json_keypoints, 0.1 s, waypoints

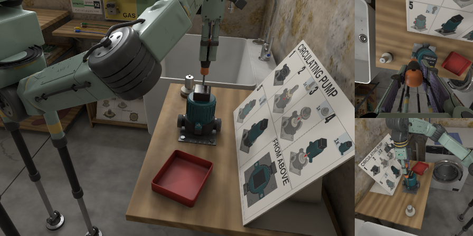R 595 298 234, 0 0 -100, 43 -90 0, 31. Base. Camera 790 -364 511, -31 74 -60, 92 40 2
{"arm": {"points": [595.5, 298.1, 354.0, 584.5, 320.9, 233.9, 606.4, 274.7, 234.0]}, "base": [0.0, 0.0, 0.000]}

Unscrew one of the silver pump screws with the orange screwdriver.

{"arm": {"points": [595.7, 297.9, 351.6, 581.1, 312.5, 231.6, 609.8, 282.3, 231.6]}, "base": [-0.1, 0.0, 0.000]}
